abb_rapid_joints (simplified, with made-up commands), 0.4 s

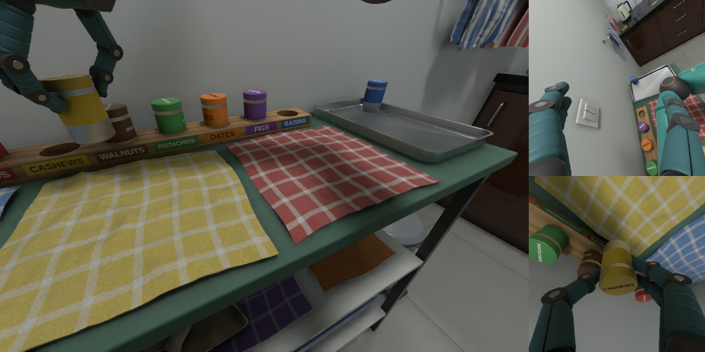R joints 93 30 -52 96 -115 93 125, 524 51 124, 25 23 -94, -67 74 0, 40, tips 0 -29 145, 12 28 146, -12 29 147. L joints 148 53 -86 94 130 -32 46, 468 -160 499, 25 -87 -43, -78 8 -62, 126, tips 0 75 145, 12 -74 147, -12 -74 147. Torso joints 424. Base. Head -26 34. Camera 181 -39 176, 75 -37 -55, -44 -90 0
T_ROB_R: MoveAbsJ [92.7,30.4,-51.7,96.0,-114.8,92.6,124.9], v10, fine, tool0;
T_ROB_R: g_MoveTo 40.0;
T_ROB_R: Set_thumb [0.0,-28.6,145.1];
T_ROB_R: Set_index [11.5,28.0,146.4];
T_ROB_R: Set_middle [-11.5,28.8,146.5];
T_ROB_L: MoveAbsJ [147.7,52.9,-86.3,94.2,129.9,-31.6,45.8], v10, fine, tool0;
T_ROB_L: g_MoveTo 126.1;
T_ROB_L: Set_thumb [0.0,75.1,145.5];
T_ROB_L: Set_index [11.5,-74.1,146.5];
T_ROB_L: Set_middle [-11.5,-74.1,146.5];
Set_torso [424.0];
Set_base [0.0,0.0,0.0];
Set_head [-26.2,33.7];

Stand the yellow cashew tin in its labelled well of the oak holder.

T_ROB_R: MoveAbsJ [97.4,21.5,-53.8,82.0,-116.7,89.4,121.9], v200, fine, tool0;
T_ROB_R: g_MoveTo 25.2;
T_ROB_R: Set_thumb [0.0,-12.8,140.1];
T_ROB_R: Set_index [11.5,15.2,142.7];
T_ROB_R: Set_middle [-11.5,14.9,143.4];
Set_base [-0.2,0.1,0.0];
